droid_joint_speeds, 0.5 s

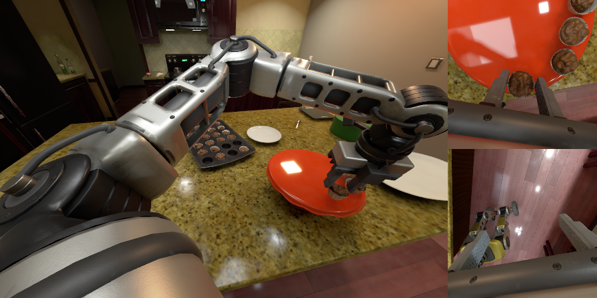R joints 10 136 16 98 141 -104 17, 300 -356 396, 0 0 -100, 0 -100 0, 110. L joints 110 19 -107 92 -82 84 106, 480 69 153, 17 13 -98, 58 -81 -1, 42. Torso joints 464. Base. Head 49 35. Camera 97 66 439, 53 62 -58, 76 -65 0

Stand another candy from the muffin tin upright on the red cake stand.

[0.00, 0.00, 0.00, 0.00, 0.00, 0.00, 0.00, 0.00, -0.06, -0.03, -0.03, -0.01, -0.05, -0.05, 0.03, 0.63, 0.000, 0.000, 0.000, 0.000, 0.00, 0.00]
